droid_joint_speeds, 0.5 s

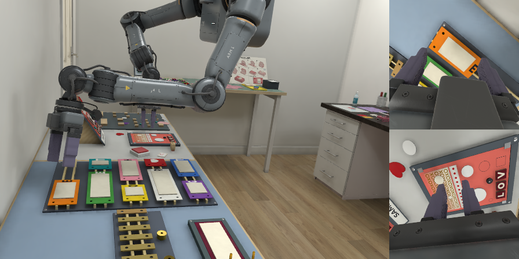R joints 71 28 -118 116 -63 -31 90, 274 -120 882, 0 0 -100, -100 8 0, 29. L joints 19 16 -6 80 1 -91 26, 567 390 927, 13 30 -95, 45 -87 -21, 94. Torso joints 638. Base. Camera 475 1273 1276, -27 -92 -27, -96 25 10

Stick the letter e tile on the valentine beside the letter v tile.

[0.19, 0.33, 0.03, -0.43, 0.18, 0.43, -0.56, 0.69, 0.00, 0.00, 0.00, 0.00, 0.00, 0.00, 0.00, 0.00, -0.001, 0.000, 0.000, 0.000]
